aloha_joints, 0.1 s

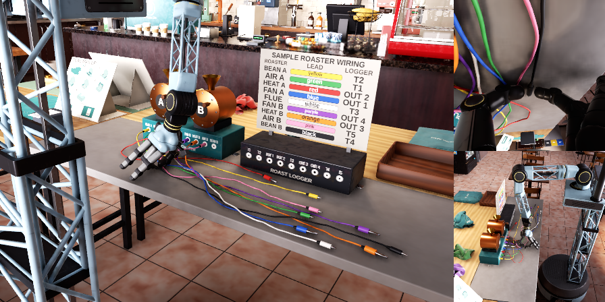R joints -15 86 -4 110 -59 -34 -107, 452 192 9, -7 42 -91, -100 2 8, 17, tips 0 -21 158, 30 124 157, 0 19 160, -30 123 158. Torso joints 825. Base. Camera -430 -819 586, 73 57 -36, 62 -78 3
[-0.269, 1.506, -0.070, 1.915, -1.037, -0.594, -1.868, 0.11, 0.000, -0.021, 0.158, 0.030, 0.124, 0.157, 0.000, 0.019, 0.160, -0.030, 0.123, 0.158, 0.825, 0.000, 0.000, 0.000]

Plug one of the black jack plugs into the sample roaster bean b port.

[-0.265, 1.507, -0.073, 1.915, -1.040, -0.595, -1.868, 0.11, 0.000, -0.022, 0.158, 0.030, 0.124, 0.157, 0.000, 0.019, 0.160, -0.030, 0.125, 0.157, 0.825, 0.000, 0.000, 0.000]
